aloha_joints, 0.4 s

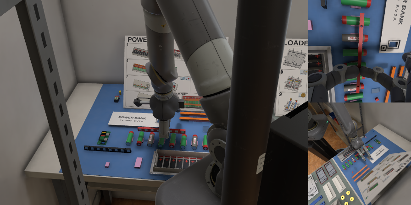R joints 0 34 -17 126 12 13 15, 509 -149 61, 14 -15 -98, 68 -70 20, 0, tips 0 -13 158, 30 100 174, 0 10 160, -30 100 174. Torso joints 819. Base. Camera -269 449 860, 67 -47 -57, -60 -79 -5
[-0.001, 0.596, -0.290, 2.200, 0.208, 0.228, 0.264, 0.00, 0.000, -0.013, 0.158, 0.030, 0.100, 0.174, 0.000, 0.010, 0.160, -0.030, 0.100, 0.174, 0.819, 0.000, 0.000, 0.000]

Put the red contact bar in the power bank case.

[0.001, 0.596, -0.288, 2.199, 0.209, 0.224, 0.264, 0.00, 0.000, -0.009, 0.156, 0.030, 0.101, 0.174, 0.000, 0.004, 0.157, -0.030, 0.101, 0.173, 0.819, -0.092, 0.000, 0.000]
